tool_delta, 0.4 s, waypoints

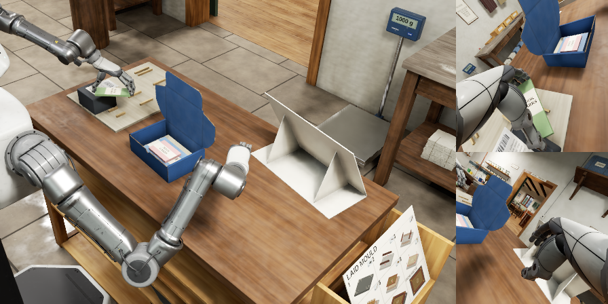R 73 998 1176, 12 84 54, 17 -55 82, 64, tips 12 11 134, 25 91 136, 6 91 136, -12 91 131. L -411 1060 1672, 1 100 -7, -100 0 -3, 104, tips 7 25 126, 25 -126 127, 7 -126 129, -11 -125 126. Base. Camera 1189, 3 63 78, 100 -5 0

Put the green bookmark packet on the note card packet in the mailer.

R499499500500500500501t500500500i500499500m500500500r500500500 L596424506498501537500t495497499i499519506m500510503r500516505 B500500500
